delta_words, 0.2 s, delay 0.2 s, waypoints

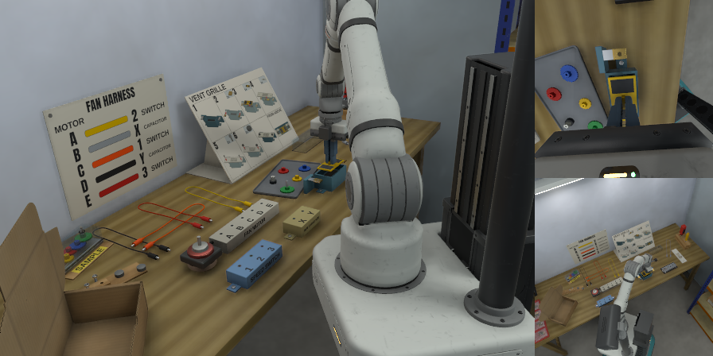R 154 571 1331, 0 100 0, 83 0 -55, 5. Base. Camera 650, -3 42 91, 100 6 0

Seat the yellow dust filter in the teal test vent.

R down 6 close 5 B500500500
